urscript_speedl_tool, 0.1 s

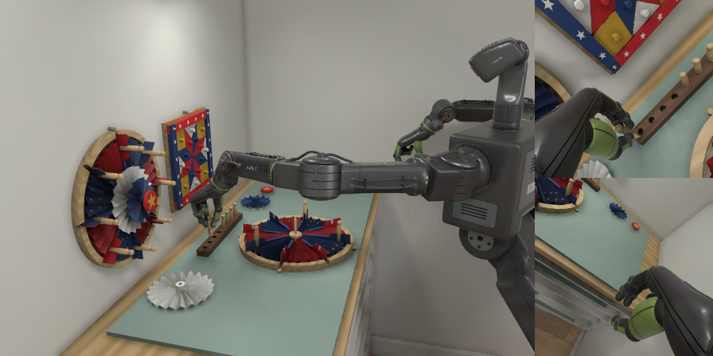R 486 505 1596, 0 100 1, -95 -1 30, 22, tips 15 28 124, 24 66 126, 6 65 125, -10 40 66, -21 39 60. L -182 547 1234, -1 100 -1, 86 1 -52, 4, tips 15 -36 123, 24 -55 125, 6 -55 125, -10 -40 59, -21 -40 54. Base. Camera 1511, -1 32 95, 100 3 0

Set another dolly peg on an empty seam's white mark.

speedl(in_tool([0.000, 0.000, 0.000, 0.00, 0.00, 0.00]), a=5) # right
rq_move(195) # right
set_thumb([0.000, 0.000, 0.000]) # right
set_index([0.000, 0.000, 0.000]) # right
set_middle([0.000, 0.000, 0.000]) # right
set_ring([0.000, 0.000, 0.000]) # right
set_little([0.000, 0.000, 0.000]) # right
speedl(in_tool([0.087, 0.160, -0.087, 0.03, 0.00, 1.27]), a=5) # left
rq_move(255) # left
set_thumb([0.000, 0.000, 0.000]) # left
set_index([0.000, 0.000, 0.000]) # left
set_middle([0.000, 0.000, 0.000]) # left
set_ring([0.000, 0.000, 0.000]) # left
set_little([0.000, 0.000, 0.000]) # left
set_base([0.000, 0.000, 0.00])
